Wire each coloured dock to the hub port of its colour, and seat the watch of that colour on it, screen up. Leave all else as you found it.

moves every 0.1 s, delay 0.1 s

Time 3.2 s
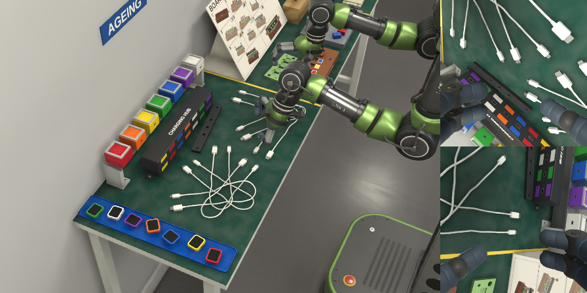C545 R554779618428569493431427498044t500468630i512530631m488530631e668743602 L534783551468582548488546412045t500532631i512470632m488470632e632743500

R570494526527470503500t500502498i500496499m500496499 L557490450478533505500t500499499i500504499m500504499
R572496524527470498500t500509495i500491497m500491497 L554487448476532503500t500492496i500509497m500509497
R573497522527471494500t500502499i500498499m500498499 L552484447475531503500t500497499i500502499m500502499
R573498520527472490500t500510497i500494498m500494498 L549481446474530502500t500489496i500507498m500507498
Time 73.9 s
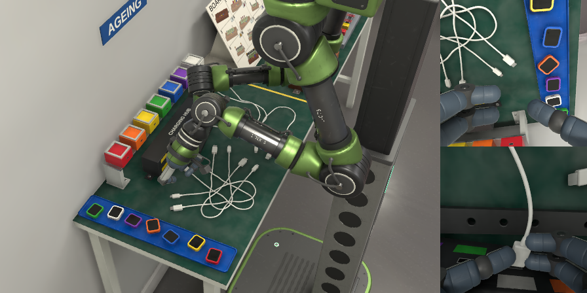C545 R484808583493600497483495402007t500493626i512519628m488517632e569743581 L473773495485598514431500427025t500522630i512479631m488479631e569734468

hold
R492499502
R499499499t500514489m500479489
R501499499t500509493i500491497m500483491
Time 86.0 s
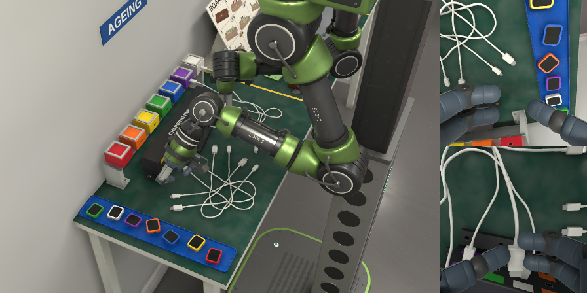C545 R500794587500600503487503401008t500488628i512512631m488516631e583744583 L472773495486598514431500427025t500522630i512479631m488479631e570734467

R486543510501522500500
R493539505500513500500
R497525503500506500500
hold
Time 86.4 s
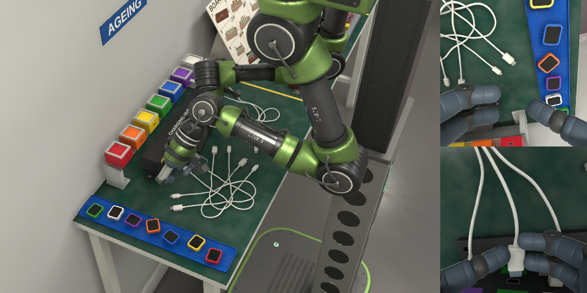C545 R496807590502600504468504405008t500488628i512512631m488516631e575743582 L472773495486598514431500427025t500522630i512479631m488479631e570734467

hold
hold
hold
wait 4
R498499502496500502500
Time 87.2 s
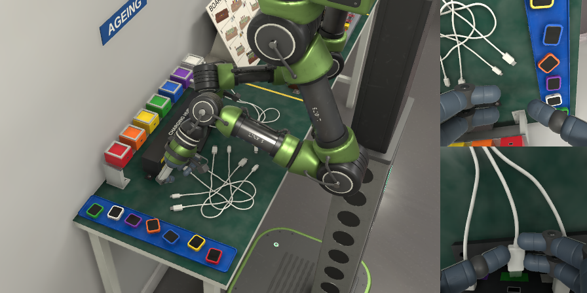C545 R496808590502600504467504406008t500488628i512512631m488516631e575743582 L472773495486598514431500427025t500522630i512479631m488479631e570734467

R495499504492500503500
R493499505489500503500
R492500505489499503500
R492500505
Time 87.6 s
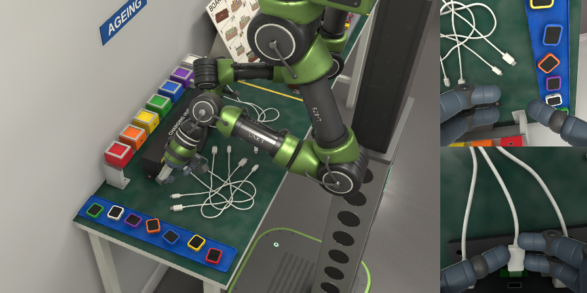C545 R494808591499600493467493406008t500488628i512512631m488516631e575743582 L472773495486598514431500427025t500522630i512479631m488479631e570734467

R492500505496500502500
R493500504
R494500504
R496500502
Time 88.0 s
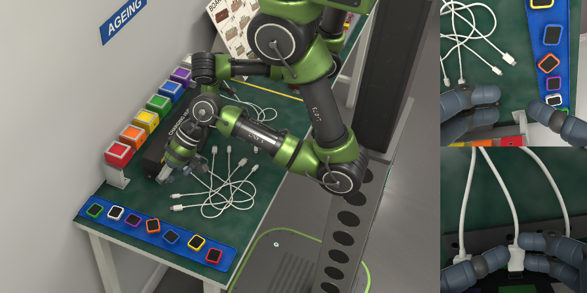C545 R492808592497599490468489406008t500488628i512512631m488516631e573743583 L472773495486598514431500427025t500522630i512479631m488479631e570734467

hold
hold
hold
R495498503t500505498i500496498
R491498504t500506497i500495497m500493497
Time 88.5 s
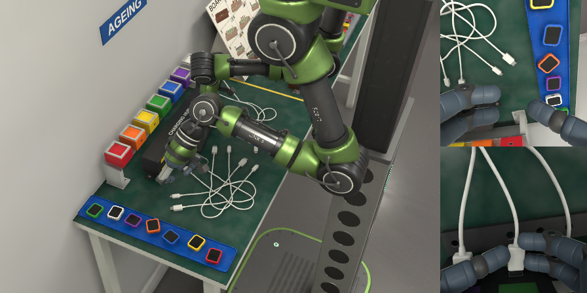C545 R491809593497599490468489406008t500488628i512512631m488516631e573743583 L472773495486598514431500427025t500522630i512479631m488479631e570734467

R487498506
R485498507
Rt500506496
R489497505
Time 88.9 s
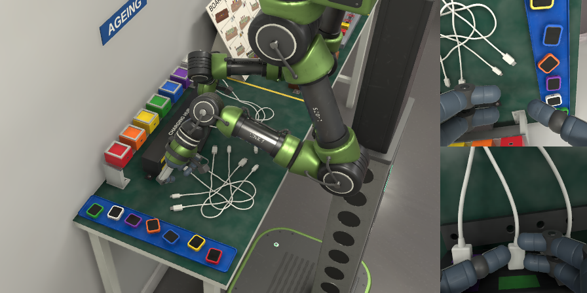C545 R489808594498599490468490406008t500489628i512512630m488516631e570743583 L472773495485598514431500427025t500522630i512479631m488479631e570734467

hold
hold
hold
R496498502
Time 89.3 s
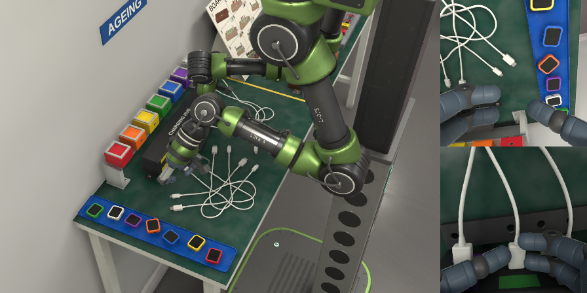C545 R489808594498599490468490406008t500489628i512512630m488516631e570743583 L472773495485598514431500427025t500522630i512479631m488479631e570734467

R501498499t500506497
R502498499t500502498i500497498m500495497
R502499500t500496500i500503499m500500498
R501499501t500492501i500506500m500503499
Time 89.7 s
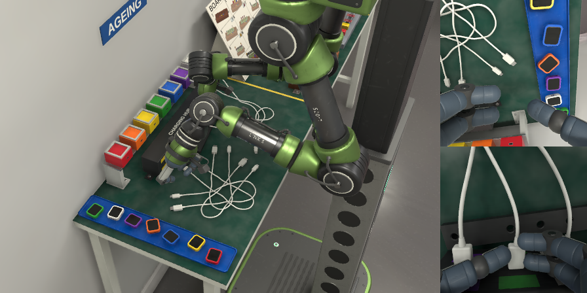C545 R489808593497599490468489406009t500488628i512513630m488516631e571743583 L471773495486598514431500427025t500522630i512479631m488479631e570734467

Rt500491501i500507500m500503499
Ri500507501
Rt500497501
Ri500502501
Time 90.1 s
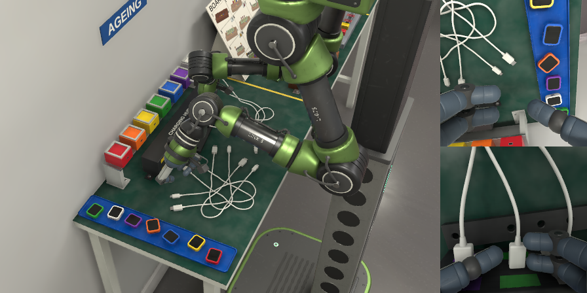C545 R489808594497599490468489406022t500480629i512519630m488519630e571743583 L472773495486598514431500427025t500522630i512479631m488479631e570734467

Ri500500501
R503492499i500499500 L504502510499502500500
R507479497 L511507527499506499500
R516467500 L518512546497511499500
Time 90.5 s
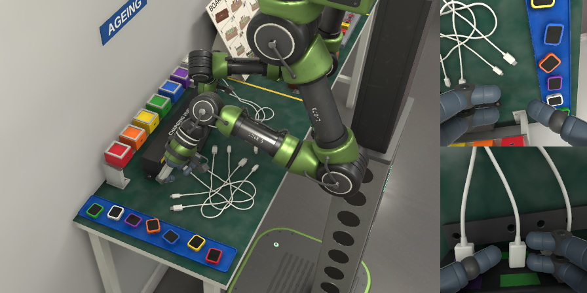C545 R491804593497599490468489406022t500480630i512520631m488519630e572743583 L473775500487598513429500430025t500522630i512479631m488479631e568734465

R529462507501499500500 L523516561496516498500
R541462519503499501500 L526517571495520498500
R549466533504500501500 L528519576494523498500
R553469544505500502500 L529519579494524499500
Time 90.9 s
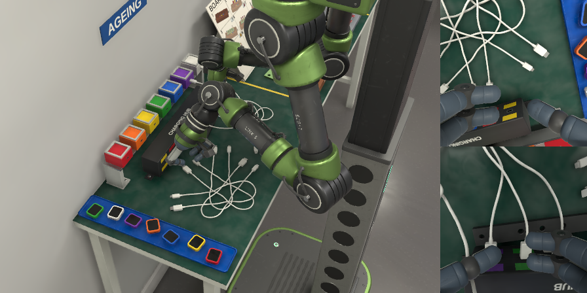C545 R503792600496600493468492405022t500480630i512519631m488519630e584744583 L481781523491599509415497448025t500522630i512479631m488479631e552737456

R554471549506500502500 L529519579494525499500
R553471550506499502500 L529521578494526499500
R551472548506499501500 L529525576494526499500
R548474544506499501500 L524534564494524499500
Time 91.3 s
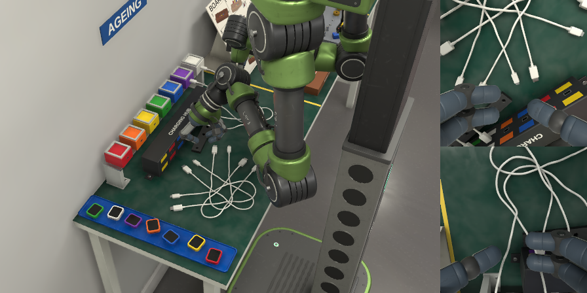C545 R519784615494600498469496405022t500480630i512519631m488519630e599742578 L490787546493600504404494472025t500522630i512479631m488479631e537742467

R543477539 L517546546495520500500
R533482529504500501500 L510553526496515500500
R519489517 L504552511498511500500
L501541503499507500500
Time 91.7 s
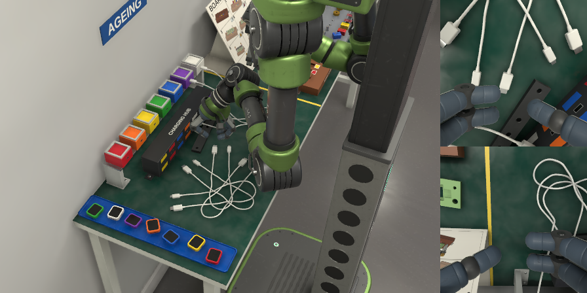C545 R530777626492600502469499405022t500480630i512519631m488519630e605740571 L494803558493600499401493491025t500522630i512479631m488479631e533743475

L500524499
L500510499
hold
hold
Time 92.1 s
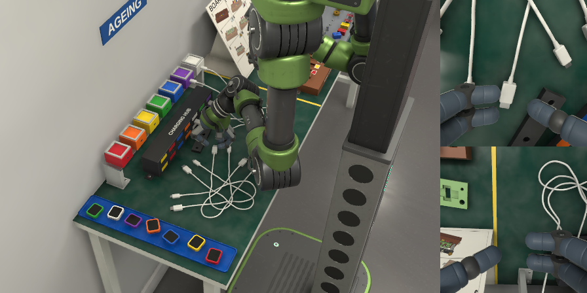C545 R531777627493600503469500405022t500480630i512519631m488519630e605740570 L494809558493600499400493494025t500522630i512479631m488479631e533743476

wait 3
L501499499
hold
hold
L501508498500499500500
L501515497
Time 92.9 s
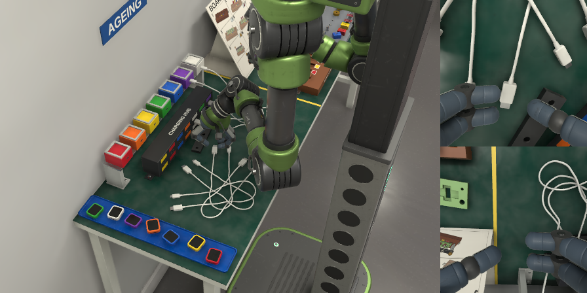C545 R531777627493600503469500405022t500480630i512519631m488519630e605740571 L494811558493600499400493494025t500522630i512479631m488479631e533743476

L501519497500498500500
L500517498
L500513498
L500509499
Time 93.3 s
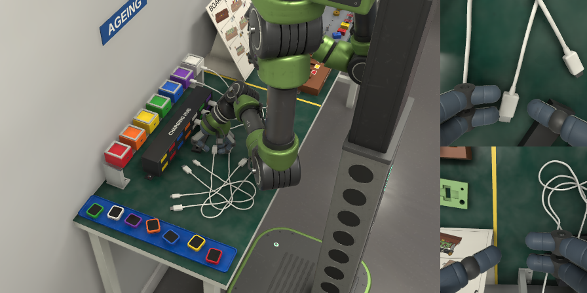C545 R531777627493600503469500405022t500480630i512519631m488519630e605740571 L494816557493600499401493492025t500522630i512479631m488479631e533743476

hold
L501503499m500499500
hold
Lt500495500i500505500m500503501
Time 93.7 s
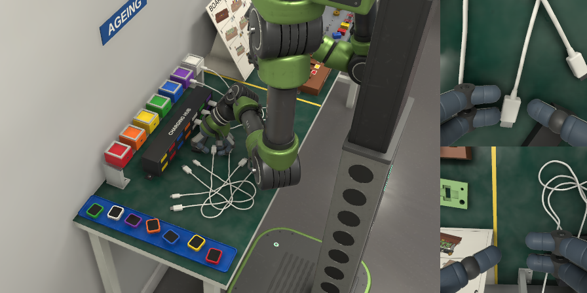C545 R531777627493600503469500405022t500480630i512519631m488519630e605740571 L494817557494600500401494492024t500522630i512479631m488481630e533743476

Lm500504501
Lt500495500i500505500
Lt500495500i500505500m500504501
Lt500497500i500505500m500500501
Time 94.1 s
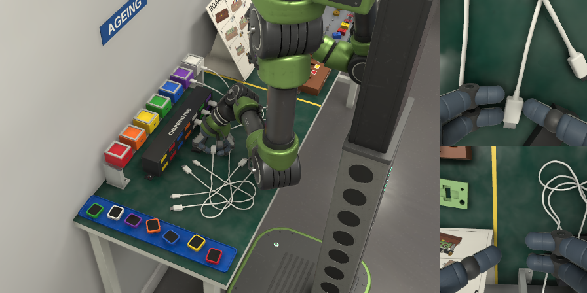C545 R531777627493600503469500405022t500480630i512519631m488519630e605740571 L494817557493600499401493492016t500517630i512484631m488484631e533743477

Lt500500499i500505500
Li500505500
Lt500498499i500500499m500501500
Lt500495498i500500499m500503499
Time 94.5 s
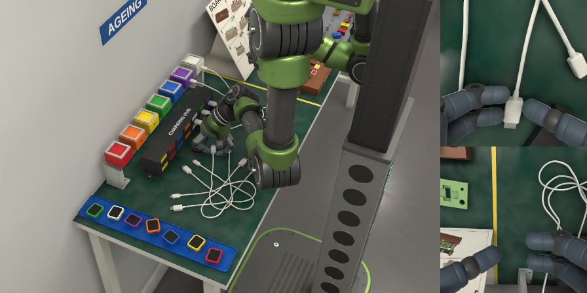C545 R531777627493600503469500405022t500480630i512519631m488519630e605740571 L494817557493600499401493492013t500516629i512488630m488485631e533743476

Lt500494498i500500499
hold
Lt500497499i500502499m500503499
hold
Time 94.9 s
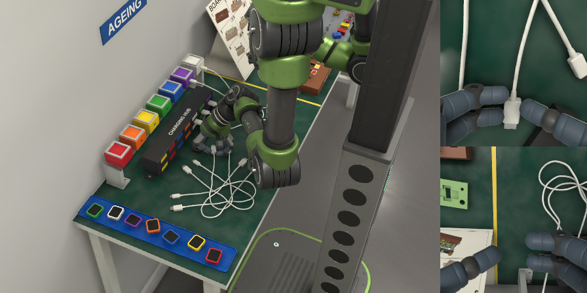C545 R531777627493600503469500405022t500480630i512519631m488519630e605740571 L494817557493600499401493493011t500514629i512487630m488485630e533743476

hold
L501496499t500496498i500503499m500504499
L501490499
L501480500500499500500
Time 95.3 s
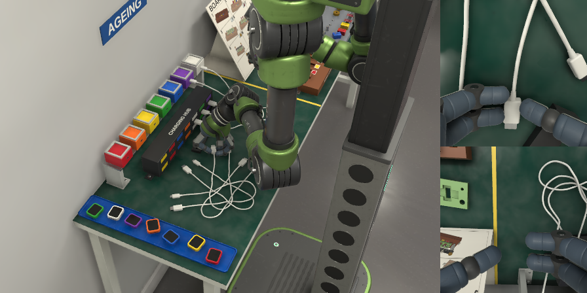C545 R531777627493600503469500405022t500480630i512519631m488519630e605740571 L494816557493600499401493492011t500514629i512488630m488485630e533743476

L501470500501496500500t500498499i500502499m500503499
L500458500501486499500
L500449500501475498500
L497445504502465497500
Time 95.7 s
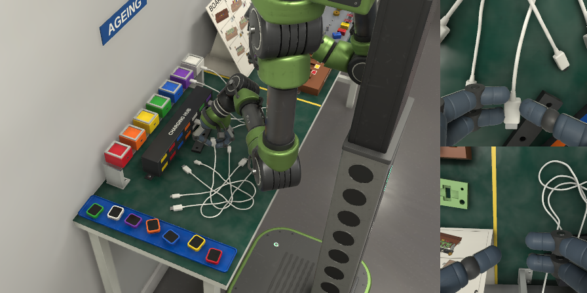C545 R531777626493600503469500405022t500480630i512519631m488519630e605740571 L494804557494600500402494480011t500514629i512488630m488485631e533743477

L493448509502459497500t500497498
L486469519505456498500t500496498i500502499m500504498
L480495525507456498500
L480522522507458499500i500503499
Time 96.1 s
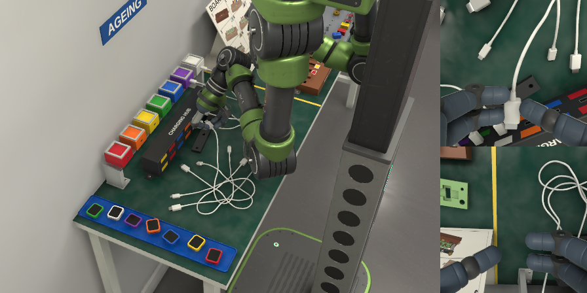C545 R531777627493600503469500405022t500480630i512519631m488519630e605740571 L491792562496600503423499437010t500514629i512488630m488485630e530743489

L484539514505463498500t500498499i500502499m500503499
L489543507501471498500
L493538503497480498500t500497499
L496524501497489498500m500504498
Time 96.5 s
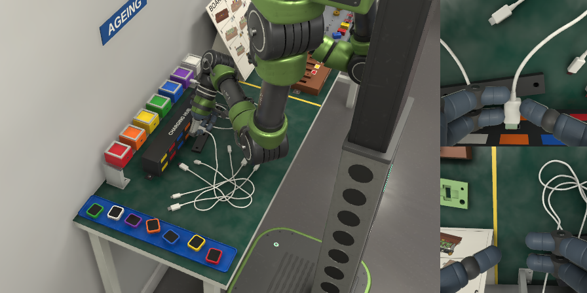C545 R531777627493600503469500405022t500480630i512519631m488519630e605740571 L486805566497600504451502413011t500514629i512488630m488485630e526742498

L498512500498495499500t500496498i500502499
Lt500497499
Li500501499m500503499
Lt500498499
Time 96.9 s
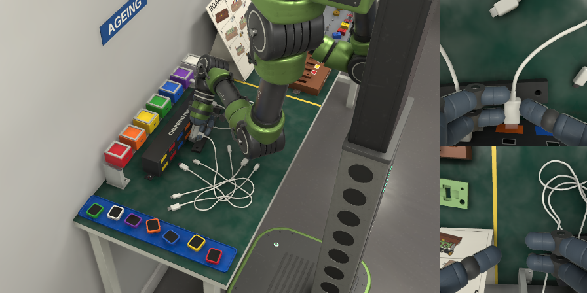C545 R531777627493600503469500405022t500480630i512519631m488519630e605740571 L485808566498600502455501411010t500514629i512488630m488485630e525742501

hold
L498499501499501500500
L492500504498504500500
L488500506497505500500
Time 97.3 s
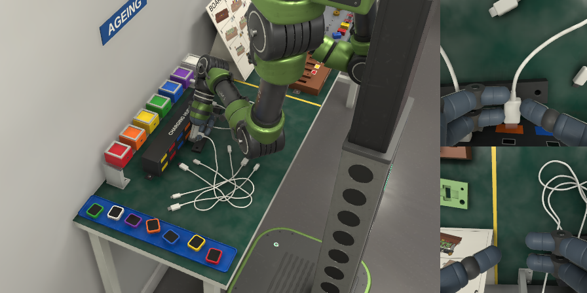C545 R531777627493600503469500405022t500480630i512519631m488519630e605740571 L485808567498600501453500411011t500514629i512488630m488485630e524742502

L488500506
L489499505
L491499503
L494500502500500501500
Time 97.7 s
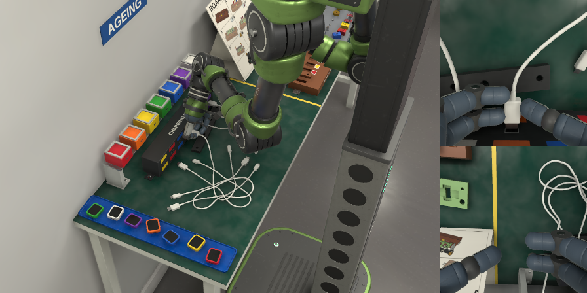C545 R531777627493600503469500405022t500480630i512519631m488519630e605740571 L481808569498600499451499413011t500514629i512488630m488486630e523741505

L497500501
hold
Lt500497499
Lt500496498i500502500m500504498
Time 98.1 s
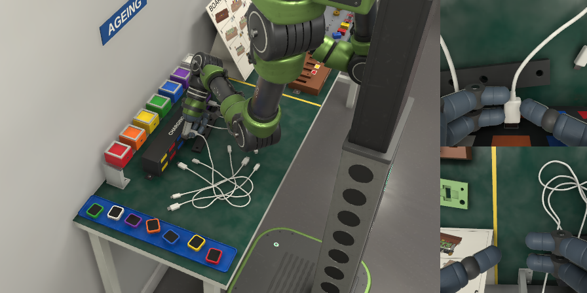C545 R531777627493600503469500405022t500480630i512519631m488519630e605740571 L480808569498600499450498413010t500514629i512488629m488486630e522741506

hold
hold
L495499502t500494497i500503498m500506497
L491498504i500504498
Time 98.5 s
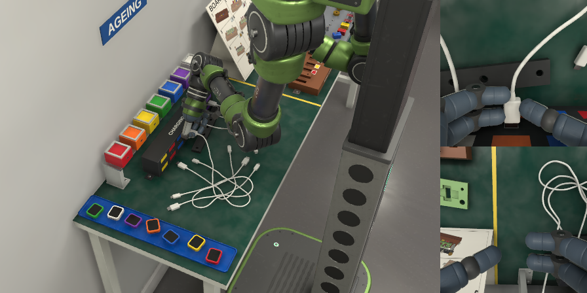C545 R531777627493600503469500405022t500480630i512519631m488519630e605740571 L480808569498600499450498413010t500514629i512489630m488486630e522741506

L487498506t500494497m500507497
L486498506t500493496m500506497
L488499505
hold
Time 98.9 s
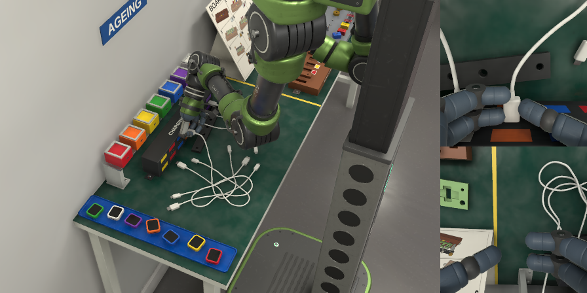C545 R531777626492600503469500405022t500480630i512519631m488519630e605740571 L478808570498600499450498413009t500513629i512488630m488485630e521740508

hold
hold
hold
L496498502
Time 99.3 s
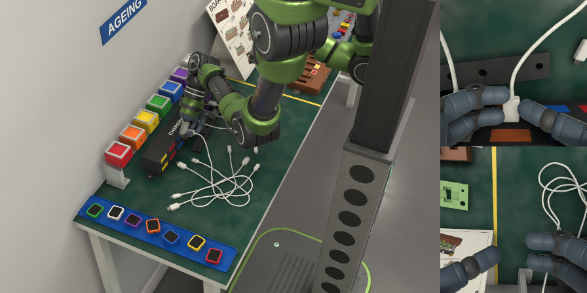C545 R532777626492600503469500405022t500480630i512519631m488519630e605740570 L478808570498600499450498414009t500512628i512488630m488485630e521740508

L501498500i500505498
L502498499t500497498i500502499m500504498
L501498498t500503500i500497500m500500499
Lt500507501i500493501m500496500
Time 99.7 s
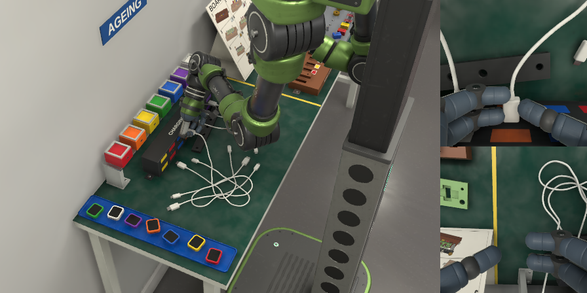C545 R530777627493600503469500405022t500480630i512519631m488519630e605740571 L478808570497600500450498413010t500513629i512488630m488485631e522740507

Lt500508501i500492501
Li500493501m500497500
Lt500503500m500498500
Li500499500m500499500
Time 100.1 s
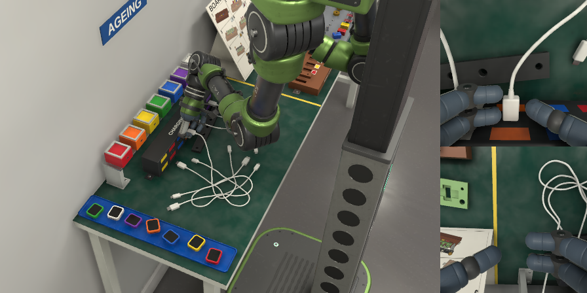C545 R531777627493600503469500405022t500480630i512519631m488519630e605740571 L478808570498600500451498413023t500521629i512480631m488481631e522740507

Lt500499500
Li500501499
hold
L502500499
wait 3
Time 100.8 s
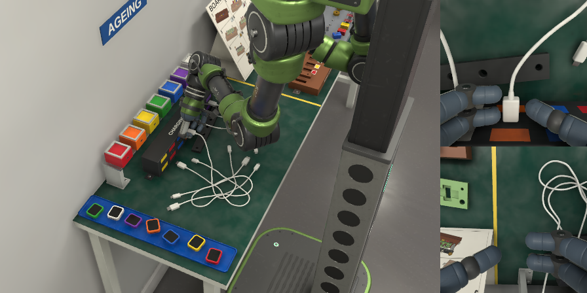C545 R531777627493600503469500405022t500480630i512519631m488519630e605740570 L478808569498600500451498413022t500520629i512481630m488481630e522740506

L505484496503502501500
L509467494507506504500
L515448491511510507500
L520438488514513510500
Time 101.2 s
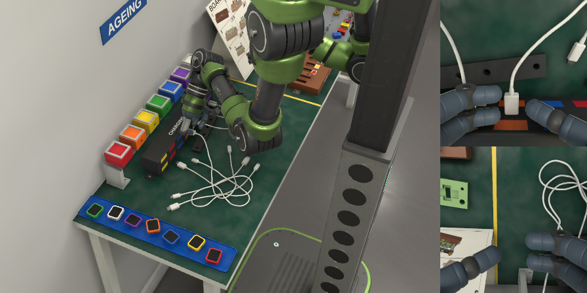C545 R531777627493600502469500405022t500480630i512519631m488519630e605740570 L481797568493599508444503417022t500520629i512481630m488481630e525742500

L522436487514514511500
L521442487514514510500
L514460491
L507479495505505503500
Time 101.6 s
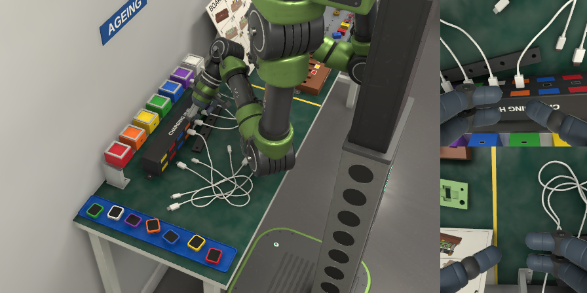C545 R531777626493600503469500405022t500480630i512519631m488519630e605740571 L487781565485596523434507426022t500520629i512481630m488481630e531744485

hold
hold
hold
hold
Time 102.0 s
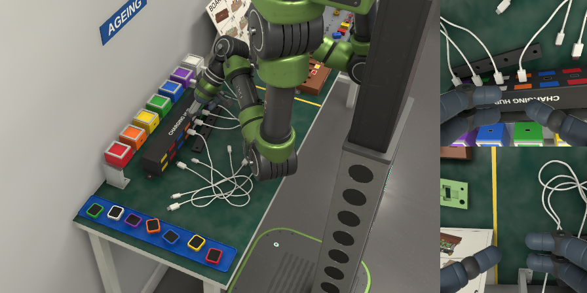C545 R531777627493600503469500405022t500480630i512519631m488519630e605740571 L487779565485596524432508427022t500520629i512481630m488481630e531744484

B498497505
B492490519
B486480537
B481473550
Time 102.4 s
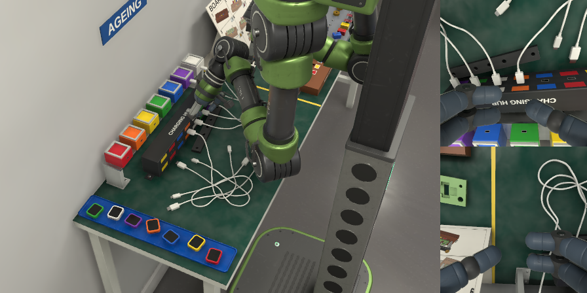C545 R528777626493600502477501403022t500480630i512519631m488519630e607740574 L490779561484596523438508422022t500520629i512481630m488481630e538744484

B480471552
B482475545
B488484529
hold
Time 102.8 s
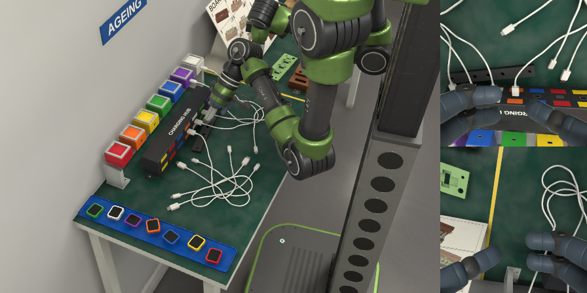C545 R530777627492600501487500401022t500480630i512519631m488519630e611740585 L498778558480596521447507416022t500520629i512481630m488481630e555744486

hold
hold
hold
hold
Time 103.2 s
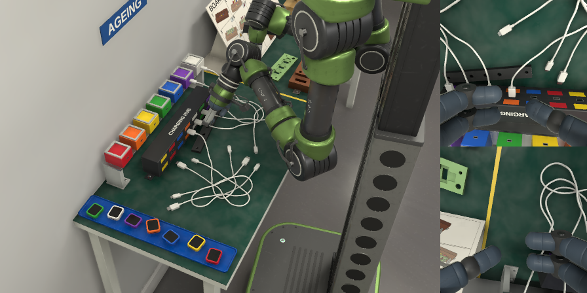C545 R527777625493600501487500401022t500480630i512519631m488519630e611740584 L495779557481596521447508416022t500520629i512481630m488481630e554744486

hold
hold
hold
L499500499
